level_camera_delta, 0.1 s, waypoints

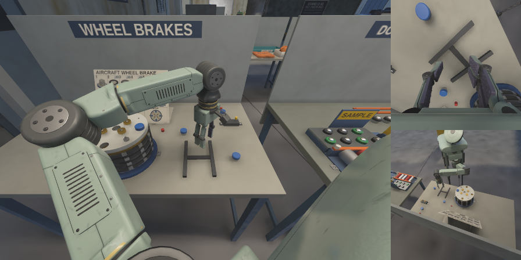R 40 385 408, -1 100 0, -65 -1 -76, 56. Base. Head -34 40. Camera 510, 0 64 77, 100 0 0

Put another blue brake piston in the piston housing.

R586530492501497499500 B500499500 E504500
